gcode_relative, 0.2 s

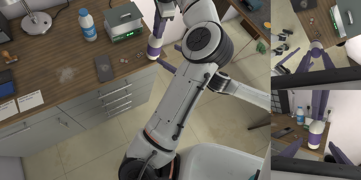R 543 256 106, 47 81 -35, 86 -51 0, 104. L 579 329 188, 0 0 -100, 87 48 0, 40. Camera 50 269 765, 38 10 -92, 32 -95 3

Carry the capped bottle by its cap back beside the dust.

T1 G91 G1 X-17.4 Y-29.5 Z6.6
T2 G91 G1 X-16.8 Y21.7 Z9.3 A0.0 B0.0 C0.0 S29.8
